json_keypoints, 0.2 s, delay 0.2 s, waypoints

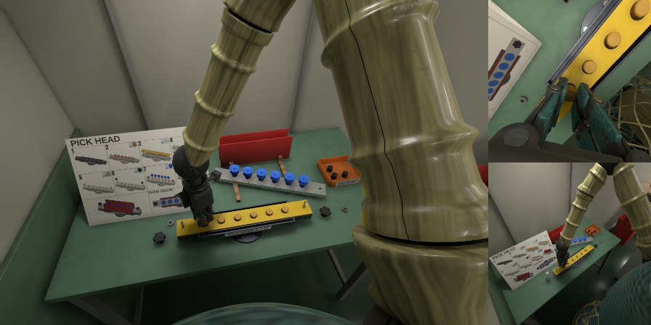R 552 -68 954, 0 0 -100, -98 -20 0, 18. Base. Head -22 44. Camera 126 -31 1577, 67 -27 -70, -38 -93 0
{"arm": {"points": [551.8, -67.9, 1074.3, 570.2, -64.5, 954.3, 533.1, -72.0, 954.3]}, "base": [0.0, 0.0, 0.000], "head": [-0.384, 0.768]}

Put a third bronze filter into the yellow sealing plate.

{"arm": {"points": [551.8, -67.8, 1069.2, 561.5, -66.3, 949.1, 541.7, -70.0, 949.2]}, "base": [0.5, 0.1, 0.000]}
